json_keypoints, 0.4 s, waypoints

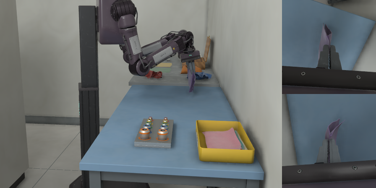R 503 -82 143, 23 -1 -97, -97 12 -23, 2. L 538 94 144, 23 -1 -97, 97 -12 23, 2. Base. Camera -174 -2020 493, 18 96 -23, 98 -18 0
{"right": {"points": [475.2, -80.2, 259.6, 513.6, -83.2, 145.5, 492.3, -80.7, 140.4]}, "left": {"points": [511.1, 95.7, 260.4, 548.9, 92.9, 146.1, 527.5, 95.5, 141.0]}, "base": [0.0, 0.0, 0.000]}

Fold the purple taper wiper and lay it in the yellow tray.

{"right": {"points": [432.5, -89.7, 285.2, 481.5, -90.4, 175.2, 461.4, -90.1, 168.2]}, "left": {"points": [446.4, 88.8, 286.7, 494.6, 88.6, 176.4, 475.7, 88.9, 169.9]}, "base": [0.0, -0.2, 0.000]}
